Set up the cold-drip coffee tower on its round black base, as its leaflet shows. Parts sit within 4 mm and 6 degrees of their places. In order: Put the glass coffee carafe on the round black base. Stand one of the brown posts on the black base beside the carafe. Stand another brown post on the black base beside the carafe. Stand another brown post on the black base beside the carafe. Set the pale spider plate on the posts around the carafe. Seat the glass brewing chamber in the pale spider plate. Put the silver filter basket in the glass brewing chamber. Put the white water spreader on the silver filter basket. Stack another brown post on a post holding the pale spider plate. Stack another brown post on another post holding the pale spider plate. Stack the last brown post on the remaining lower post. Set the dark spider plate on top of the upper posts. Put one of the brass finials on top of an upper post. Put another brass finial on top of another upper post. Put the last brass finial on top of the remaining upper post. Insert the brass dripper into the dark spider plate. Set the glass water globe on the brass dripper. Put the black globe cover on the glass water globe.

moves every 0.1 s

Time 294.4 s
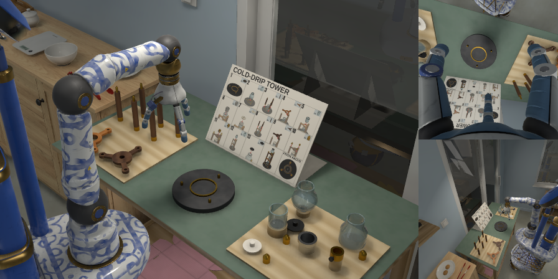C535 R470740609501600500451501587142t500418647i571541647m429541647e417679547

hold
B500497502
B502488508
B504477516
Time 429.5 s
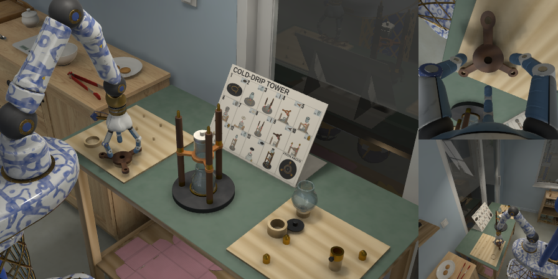C535 R419797659500600500568500574085t500449647i544525646m456525646e396661633

R500504500
R499509500
R498514501
R497517501
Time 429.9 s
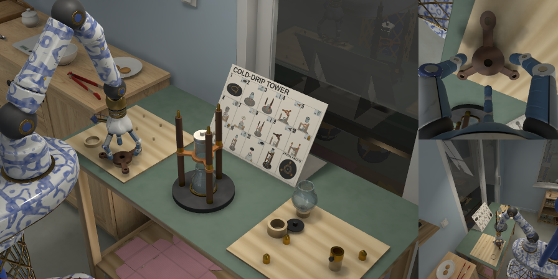C535 R419801659500600500568500574085t500449647i544525646m456525646e398664635

R498516500
R499513500t500503500i497499500m503499500
R500509500t500505500i495497500m505497500
R500505500t500505500
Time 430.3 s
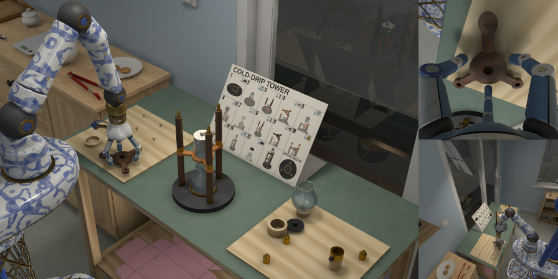C535 R418807659500600500568500574081t500452647i542524646m458524646e400668639

R500502500t500505500i496497500m504497500
Rt500505500i496497500m504498500
Rt500505500i496498500m504498500
Rt500505500i496498500m504498500
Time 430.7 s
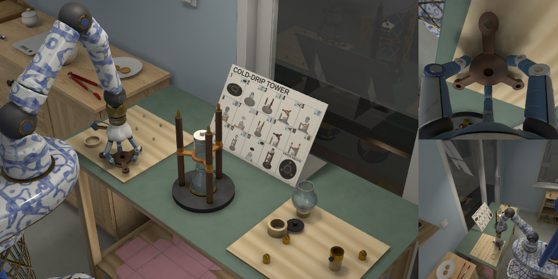C535 R418807659500600500568500574069t500458647i537521646m463521646e401668639

Rt500505500i496498500m504498500
Rt500499500i499500500m500500501
Rt500506499i492496499m508495499
Rt500513497i484491496m516490496
R500498500t500518495i478487493m522487492
R500492500
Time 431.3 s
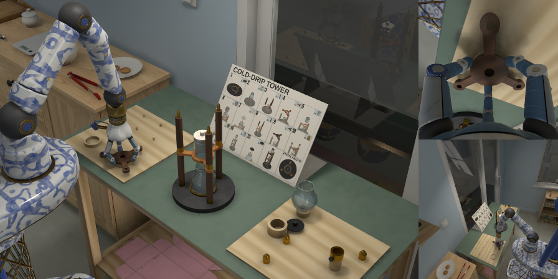C535 R418807659500600500568500574063t500461646i534520647m466520647e401668639

R500483500
R500468500
R501455499
R503446498
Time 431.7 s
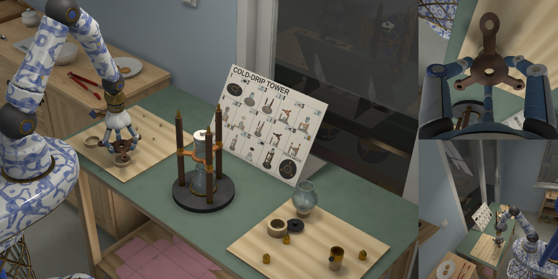C535 R419792659500600500568500574063t500461646i534519646m466520646e394660632

R505443497
R509444495
R514444493
R518446490
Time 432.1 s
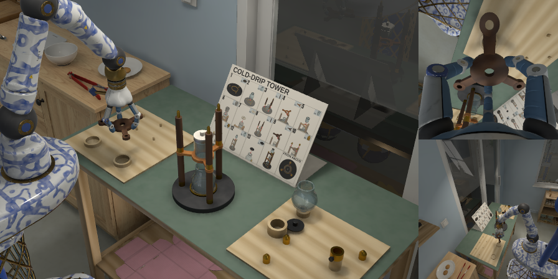C535 R423768656500600500568499574063t500461646i534519646m466520646e383649618

R522448488
R527451486
R531453483
R535457481
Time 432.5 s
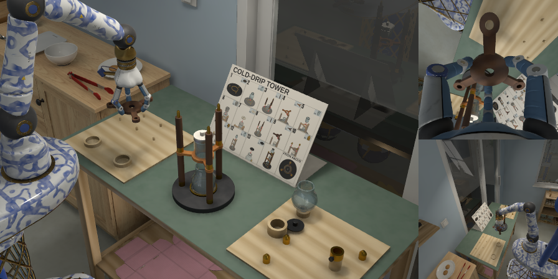C535 R434748650500600500568500573063t500461646i534519646m466520646e378645609

R538462479
R542466477
R544470475
R546474474
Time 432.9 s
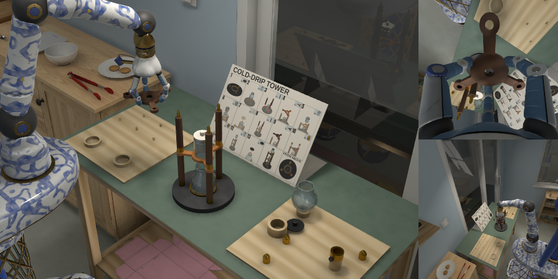C535 R451734640500600500568500573063t500461646i534519646m466520646e381646607

R548478473500500499500
R549483472
R549487472
R550492472
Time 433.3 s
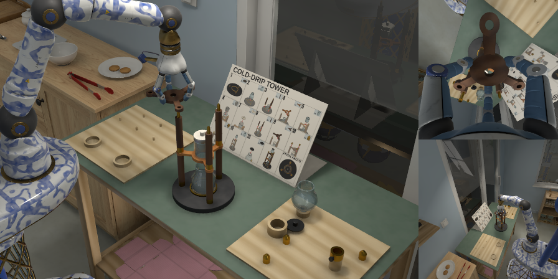C535 R472727629500600500568500573063t500461646i534519646m466520646e393650608

R550497471
R545503474
R537508478
R525510486
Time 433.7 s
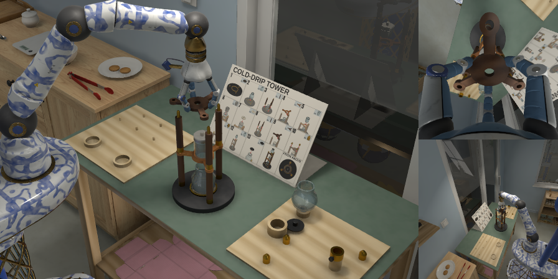C535 R489729619499600500568501573063t500461646i534519646m466520646e408659608

R512510493
R504506497
R501502500
hold
